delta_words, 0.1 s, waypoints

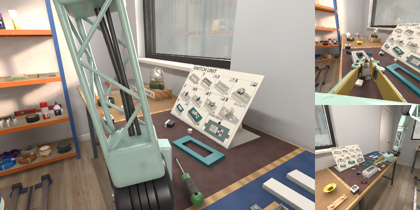R -50 317 556, -7 27 96, 100 3 7, 19. Base. Camera 390, -1 33 94, 100 3 0

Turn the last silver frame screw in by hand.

R right 2 up 7 away 5 tipnear 21 ccw 12 tipright 2 close 4 B500501500
